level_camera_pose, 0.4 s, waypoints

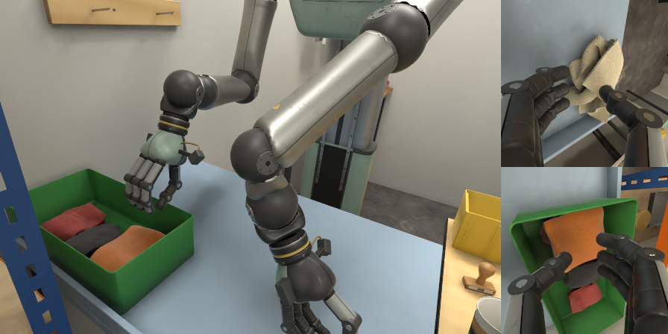R -180 345 522, -23 90 -37, -50 -44 -74, 30, tips 0 -25 145, 23 23 147, 0 23 146, -23 23 147. L 146 436 298, 44 83 -36, 64 -56 -53, 35, tips 0 27 145, 23 -26 147, 0 -26 147, -23 -26 147. Base. Camera 506, 2 44 90, 100 -5 0
R455586380477590463450456426030t500500500i500500500m500500500r500500500 L536609325544583464564444447035t500500500i500500500m500500500r500500500 B500500500

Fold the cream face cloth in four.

R455586380476590463450456425031i500501500 L538613323544582464564443448035
